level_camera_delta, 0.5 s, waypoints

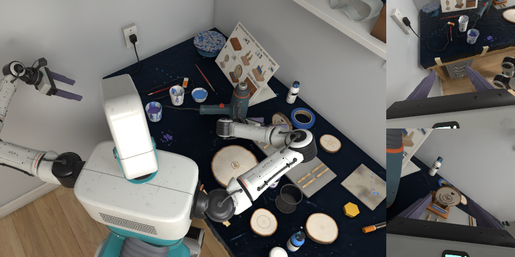R 329 1060 792, 82 42 39, 56 -51 -65, 119. L -517 1015 943, 57 75 32, 48 0 -88, 96. Base. Camera 1197, 0 81 59, 100 0 0

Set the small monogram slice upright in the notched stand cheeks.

R490481495494500508500 L500500500500500500500 B500500500
